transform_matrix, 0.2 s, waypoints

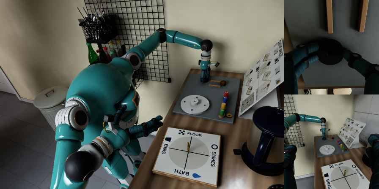R 344 -217 353, 22 97 -7, 98 -21 4, 126, tips 0 -75 146, 12 74 147, -12 74 147. L 401 522 28, -1 0 -100, -9 -100 0, 43, tips 0 29 145, 12 -31 146, -12 -32 146. Base. Camera 616 -606 777, -43 68 -59, 89 44 -15
right matrix: -0.024 0.976 0.217 0.344 0.079 -0.215 0.973 -0.217 0.997 0.040 -0.072 0.353; gripper: 0.126; thumb: 0.000 -0.075 0.146; index: 0.012 0.074 0.147; middle: -0.012 0.074 0.147
left matrix: 0.996 -0.089 -0.005 0.401 -0.089 -0.996 0.001 0.522 -0.005 0.000 -1.000 0.028; gripper: 0.043; thumb: 0.000 0.029 0.145; index: 0.012 -0.031 0.146; middle: -0.012 -0.032 0.146
base: 0.000 0.000 0.000

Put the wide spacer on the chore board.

left matrix: 0.996 -0.089 -0.007 0.401 -0.089 -0.996 -0.004 0.521 -0.007 0.005 -1.000 0.029; gripper: 0.028; thumb: 0.000 0.014 0.141; index: 0.012 -0.019 0.143; middle: -0.012 -0.019 0.144
